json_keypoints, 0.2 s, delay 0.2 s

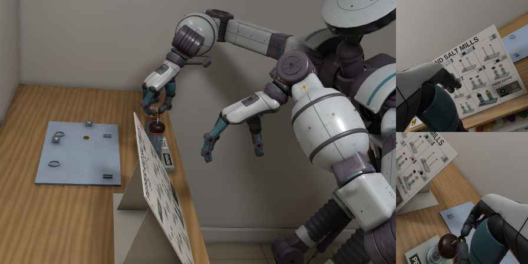R 661 -188 178, 1 0 -100, 92 40 1, 4, tips 25 40 133, 27 74 135, 9 55 81. L 563 211 251, 0 0 -100, -100 0 0, 119, tips 22 14 152, 30 -130 154, 6 -130 154. Base. Camera 1065 1231 809, -33 -85 -42, -94 30 13
{"right": {"points": [660.1, -187.1, 297.8, 650.3, -192.5, 177.8, 672.2, -183.0, 177.9], "thumb": [24.7, 40.2, 133.3], "index": [27.2, 73.9, 135.4], "middle": [8.6, 54.9, 80.6]}, "left": {"points": [563.0, 210.7, 371.5, 493.5, 210.7, 251.5, 632.5, 210.7, 251.4], "thumb": [21.5, 13.6, 151.9], "index": [29.9, -129.6, 153.6], "middle": [5.8, -130.1, 154.5]}, "base": [0.0, 0.0, 0.000]}

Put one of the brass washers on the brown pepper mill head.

{"right": {"points": [659.4, -180.8, 295.2, 651.2, -185.4, 175.2, 669.7, -177.4, 175.3], "thumb": [25.1, 43.5, 132.0], "index": [27.7, 70.7, 134.0], "middle": [8.6, 54.9, 80.5]}, "left": {"points": [562.9, 210.7, 371.5, 493.3, 210.7, 251.6, 632.3, 210.7, 251.5]}, "base": [0.1, 0.1, 0.000]}
